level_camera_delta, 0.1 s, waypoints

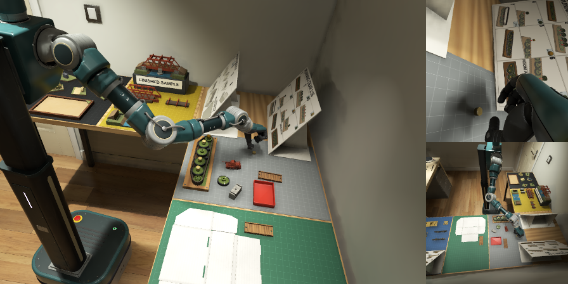R 257 779 946, 32 93 -19, 62 -5 78, 14, tips 17 26 107, 17 67 107, 6 43 74, -10 41 66, -22 39 59. Base. Camera 826, 5 63 77, 100 -9 0

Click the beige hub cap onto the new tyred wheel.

R505542502500500500499t500500500i500501500m500500500r500500500l500501500 B500500500
